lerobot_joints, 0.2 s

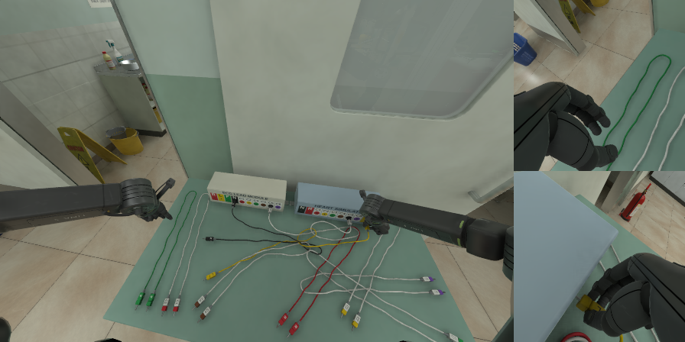R joints 65 62 -103 88 -133 70 -34, 468 -449 43, 18 11 -98, -12 -98 -14, 8, tips 12 30 104, 20 51 105, 5 50 105, -8 36 47, -18 35 43. L joints 104 68 -130 124 -126 70 -50, 433 308 174, 1 -30 -95, -48 -84 26, 19, tips 13 -23 104, 20 -55 105, 5 -55 105, -8 -34 55, -18 -33 50. Torso joints 802. Base. Camera 134 0 694, 70 0 -71, 1 -100 0
{"right_j1.pos": 64.5, "right_j2.pos": 61.9, "right_j3.pos": -103.4, "right_j4.pos": 87.6, "right_j5.pos": -132.7, "right_j6.pos": 69.6, "right_j7.pos": -33.6, "right_grip.pos": 10, "right_thumb_x.pos": 12.4, "right_thumb_y.pos": 29.6, "right_thumb_z.pos": 104.5, "right_index_x.pos": 19.9, "right_index_y.pos": 50.5, "right_index_z.pos": 105.0, "right_middle_x.pos": 5.3, "right_middle_y.pos": 49.6, "right_middle_z.pos": 105.3, "right_ring_x.pos": -8.1, "right_ring_y.pos": 36.2, "right_ring_z.pos": 46.7, "right_little_x.pos": -18.3, "right_little_y.pos": 34.6, "right_little_z.pos": 43.1, "left_j1.pos": 104.0, "left_j2.pos": 68.3, "left_j3.pos": -130.3, "left_j4.pos": 124.0, "left_j5.pos": -126.2, "left_j6.pos": 70.1, "left_j7.pos": -49.6, "left_grip.pos": 24, "left_thumb_x.pos": 12.6, "left_thumb_y.pos": -23.2, "left_thumb_z.pos": 104.3, "left_index_x.pos": 20.3, "left_index_y.pos": -55.2, "left_index_z.pos": 105.0, "left_middle_x.pos": 5.1, "left_middle_y.pos": -55.1, "left_middle_z.pos": 105.1, "left_ring_x.pos": -8.0, "left_ring_y.pos": -33.6, "left_ring_z.pos": 55.4, "left_little_x.pos": -17.9, "left_little_y.pos": -33.1, "left_little_z.pos": 49.8, "t1.pos": 802.0, "forward.pos": 0.0, "left.pos": 0.0, "turn_left.pos": 0.0}

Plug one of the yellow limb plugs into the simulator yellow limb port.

{"right_j1.pos": 64.5, "right_j2.pos": 61.3, "right_j3.pos": -103.1, "right_j4.pos": 86.8, "right_j5.pos": -131.9, "right_j6.pos": 70.4, "right_j7.pos": -32.9, "right_grip.pos": 0, "right_thumb_x.pos": 17.4, "right_thumb_y.pos": 64.6, "right_thumb_z.pos": 84.5, "right_index_x.pos": 16.9, "right_index_y.pos": 31.5, "right_index_z.pos": 96.0, "right_middle_x.pos": 4.3, "right_middle_y.pos": 30.6, "right_middle_z.pos": 94.3, "right_ring_x.pos": -8.1, "right_ring_y.pos": 36.2, "right_ring_z.pos": 47.7, "right_little_x.pos": -18.0, "right_little_y.pos": 34.6, "right_little_z.pos": 43.2, "left_j1.pos": 104.0, "left_j2.pos": 68.2, "left_j3.pos": -130.3, "left_j4.pos": 123.9, "left_j5.pos": -126.2, "left_j6.pos": 70.0, "left_j7.pos": -49.7, "left_grip.pos": 24, "left_thumb_x.pos": 12.2, "left_thumb_y.pos": -22.9, "left_thumb_z.pos": 104.2, "left_index_x.pos": 20.3, "left_index_y.pos": -55.1, "left_index_z.pos": 105.1, "left_middle_x.pos": 5.1, "left_middle_y.pos": -55.8, "left_middle_z.pos": 105.6, "left_ring_x.pos": -8.1, "left_ring_y.pos": -33.6, "left_ring_z.pos": 55.4, "left_little_x.pos": -17.7, "left_little_y.pos": -33.1, "left_little_z.pos": 49.9, "t1.pos": 802.1, "forward.pos": 0.2, "left.pos": 0.0, "turn_left.pos": 0.0}
